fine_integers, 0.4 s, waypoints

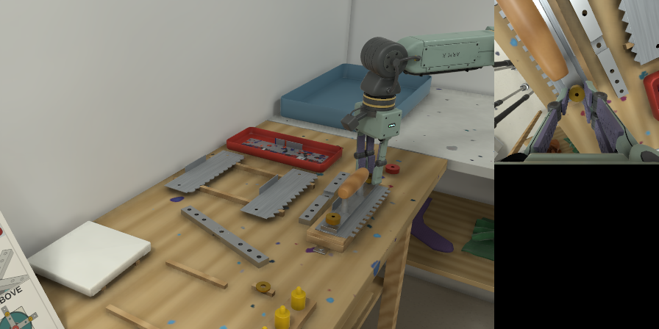R 589 11 881, 0 0 -100, 97 -26 0, 25. Base. Camera 67 890 1366, 65 -63 -43, -70 -71 0
58919,1066,88105,-24852,-19138,17,2478,0,0,0

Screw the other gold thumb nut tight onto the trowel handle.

58798,1097,88002,-30769,-6432,52,26,8,-3,-3
